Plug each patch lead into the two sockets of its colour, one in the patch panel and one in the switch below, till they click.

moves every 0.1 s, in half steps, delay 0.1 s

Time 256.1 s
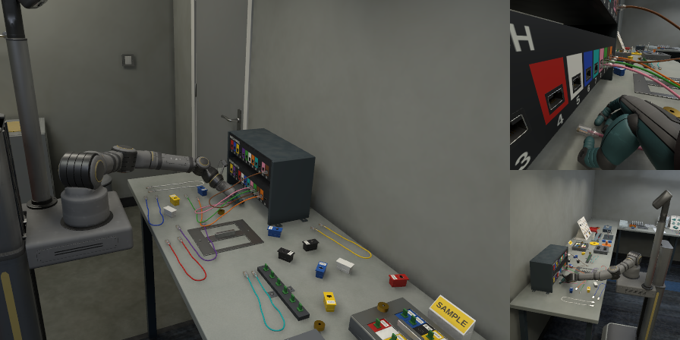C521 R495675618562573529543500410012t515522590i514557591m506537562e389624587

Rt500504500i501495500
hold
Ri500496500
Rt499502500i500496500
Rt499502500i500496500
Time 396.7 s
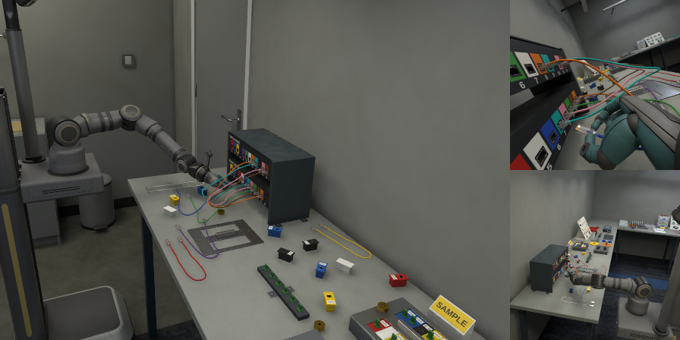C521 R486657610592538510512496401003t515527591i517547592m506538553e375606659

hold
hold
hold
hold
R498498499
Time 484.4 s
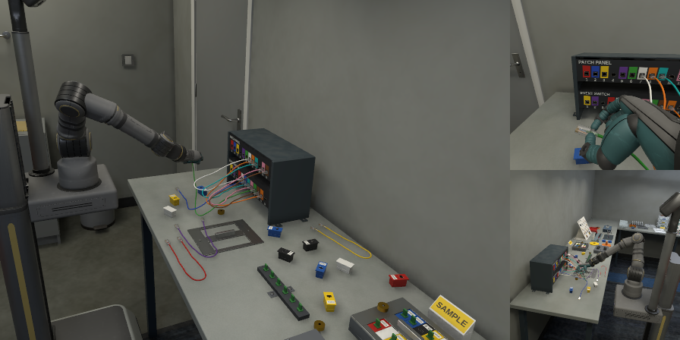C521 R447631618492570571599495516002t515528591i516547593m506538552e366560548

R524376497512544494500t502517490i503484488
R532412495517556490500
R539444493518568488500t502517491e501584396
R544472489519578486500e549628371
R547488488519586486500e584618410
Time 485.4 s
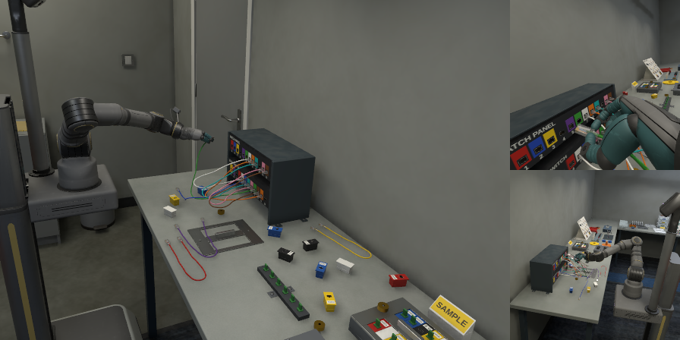C521 R466613615570549551564489424002t515528591i516547592m506538552e381574543

R550536498517582482500
R554554496515572486500
R561566493511562488500
R564572488507544493500
R565566484503526495500t502515492i503485490
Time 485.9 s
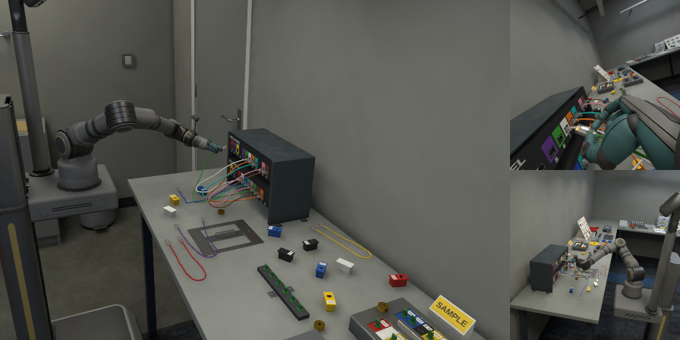C521 R478624613591538516520494402002t515528591i516547592m506538552e402582563

R553552483t502516491i503484489
R539536486501506498500t502517490
R523520491
Rt501513493i502487491
Rt501508496i501491494
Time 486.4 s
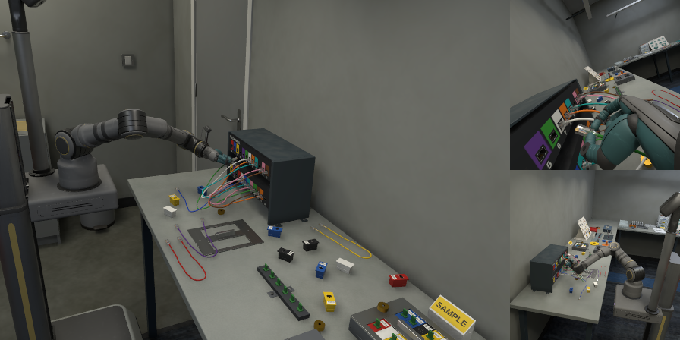C521 R485631611592537511514495401002t515528591i516547593m506538552e406587567

Ri501491495
hold
Rt500509496
hold
R500500500
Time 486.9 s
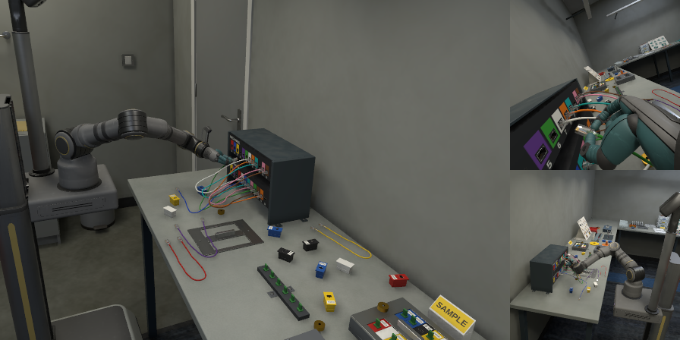C521 R485631610592537511514495401002t515527591i515547593m506538552e406587567

hold
hold
R517498507501500503500
R531498514499500504500e510514514
R544498521500500507500
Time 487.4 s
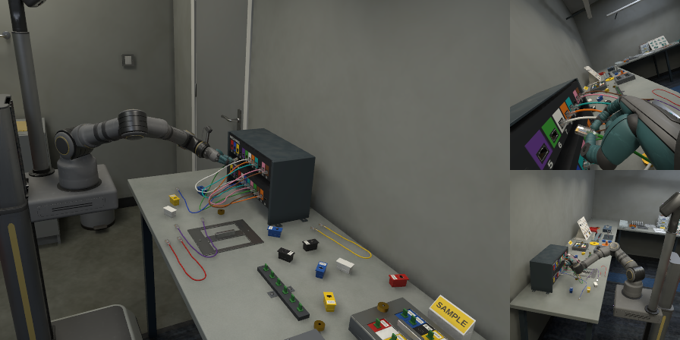C521 R487631611592537511514495401002t515527591i515547593m506538552e407588568

R543498522500500507500
R535498517
R521498512
R513498506
R508498503499498502500
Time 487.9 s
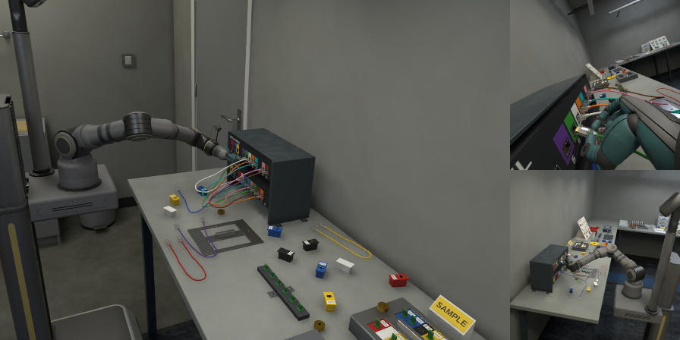C521 R494631615591540511514496401002t515527591i515547593m506538552e409590572

R504498501497496512500
R501498498496496524500
R501496498493496539500t501511495i502489493
R500494500490498549500t501512494i502488492
R502490501490498554500t501509496i501491495
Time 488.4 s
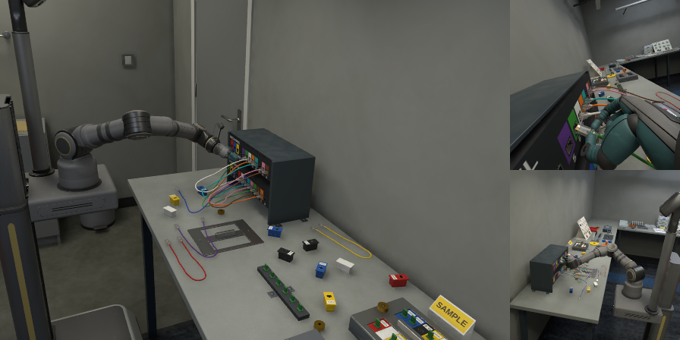C521 R494631614582556511516495402002t514528591i517547593m506538552e408588572

R501488503490498554500t501510495i500489493
R502488501491498545500t501509496i500491495
R502488501495494533500t502510496i502490494
R503490502497488522500t502511495i502489493e501502498
R506490502498482513500t503513494i503487492
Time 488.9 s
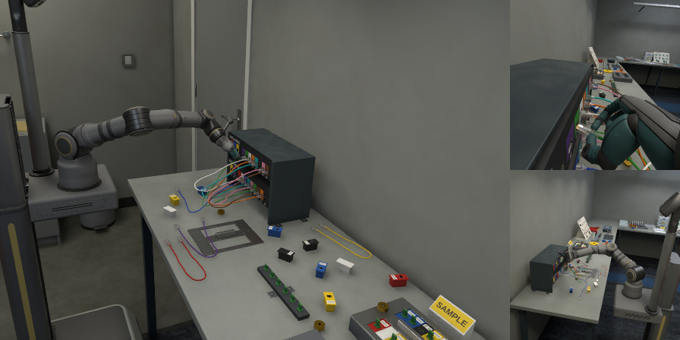C521 R493630615563577509520495402002t513528591i515547593m506538552e408587575

R507494500498468506500t503514492i503486490
R508496498499458497500t503516491i504484489
R507498497502456494500t503517491i504483488
R507498497503462492500
R507500500503474495500
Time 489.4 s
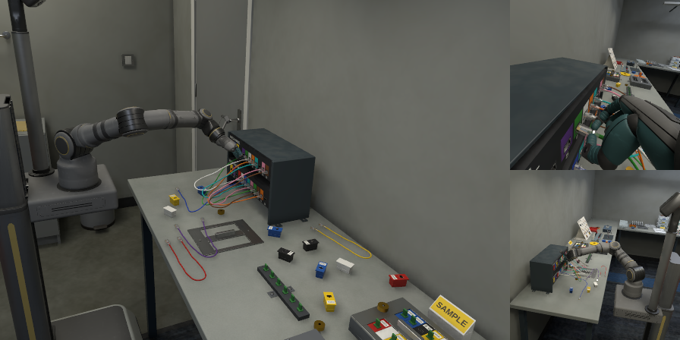C521 R494629614557578523544495410002t514528591i515547593m506538552e405585565

R509500501t503517490
R509502504501498498500
R508502506500508500500
R510500507
R511500505500506500500
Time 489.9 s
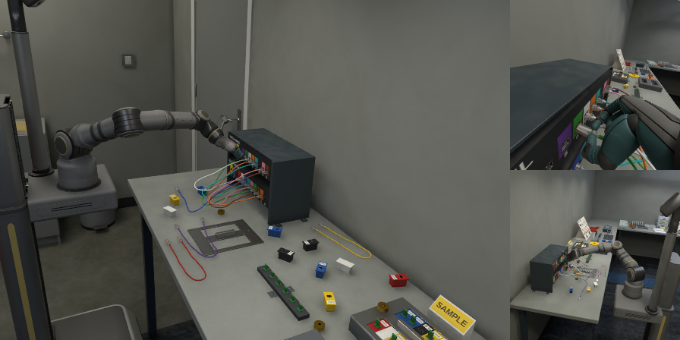C521 R494629614557578525546495411002t513528591i515547593m506538552e404585564

R512498503
hold
hold
hold
R502500501
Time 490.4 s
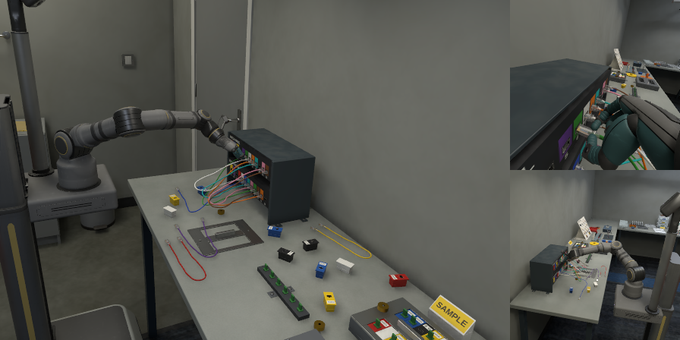C521 R494629614558578525545495411002t513528591i515547593m506538552e404585565

R492500494499500497500
R476502489501502496500
R462504481502508489500e483492469
R458506481509516477500t504516491i504484489e486498474
R465510488513526463500t503515492i503485490e497506486
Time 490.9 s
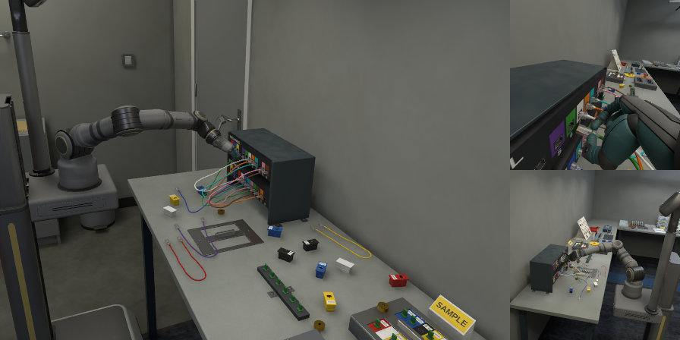C521 R490629612563574524542494409002t514528591i515547593m506538552e402583561

R473514494518534449500t502510495i502489493e510516507
R478516500518538442500t501509496i502490494e521526522
R483514500516532448500
R486510503514526459500
R492504502508516474500
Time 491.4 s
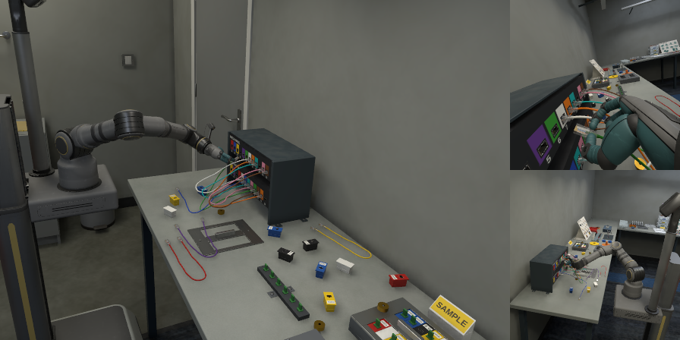C521 R486631611588546514518494402002t514528591i519546593m506538552e405588564

R497502501
hold
hold
hold
R487486505498488503500
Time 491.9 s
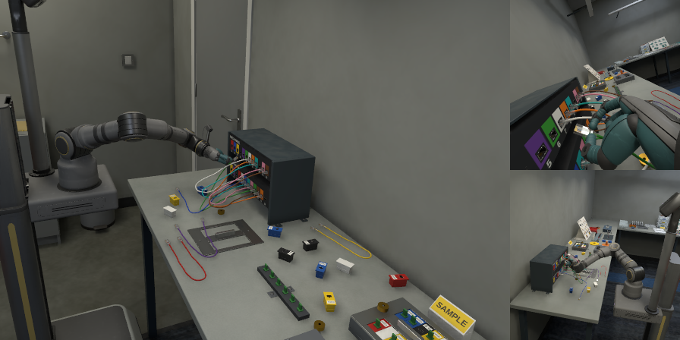C521 R485631611591540511514495401002t514528591i519546593m506538552e406589565

R471470514494476505500
R453454523489458509500
R436446534484446513500e439438441
R420452542479432517500e424438431
R408462549476422517500t502510495e413444426
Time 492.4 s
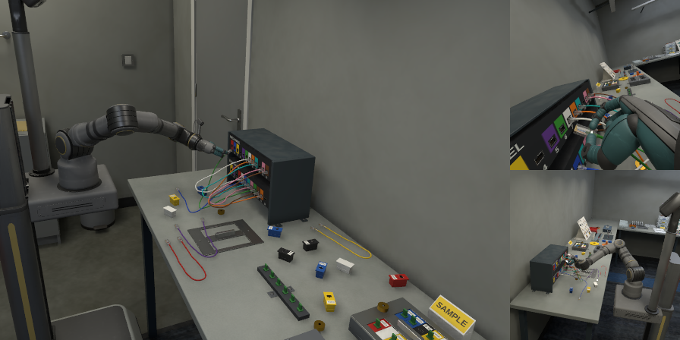C521 R476623616582548532541490410002t514528591i519546593m506538552e397579556

R402478554475416519500t502512494i499489492e407456427
R401488556475414519500t503513493i500487491e408468432
R403494557475414519500t503515492i500486490e413478440
R407498558475414519500t503516491i502484489e421482453
R415510553477420516500t503518490i504483488e438488467
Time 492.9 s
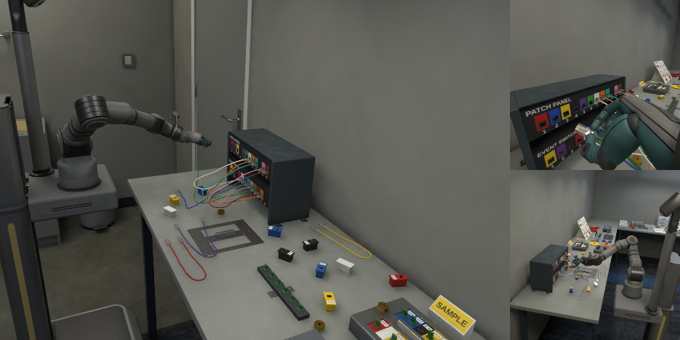C521 R455621628546565560585485450002t515528591i516547593m506538552e380572544

R426528548480430515500e460492480
R440558539485444511500e492508487
R455586530488456511500e521528490
R467606523492468509500t502516490i503485489
R472616520493474507500t502514492i503486491
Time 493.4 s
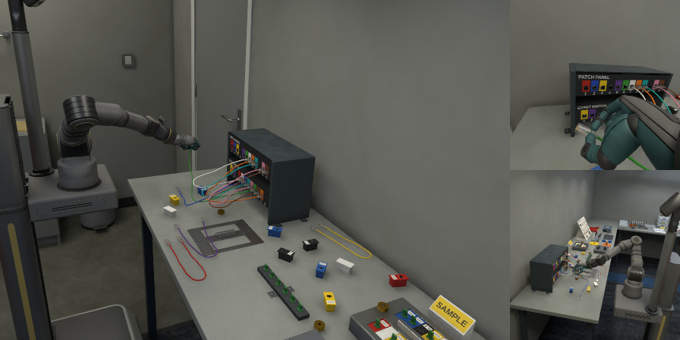C521 R442633636516575564599489488002t515528591i515547593m506538552e378575540

R476618517494478505500t502516491i503485490
R476618517494478505500t502517490i503484488e555578494
R477618516494478505500t502518490i503483488e549582495
R477616516494480505500e546582500
R479610512494482505500e538578502
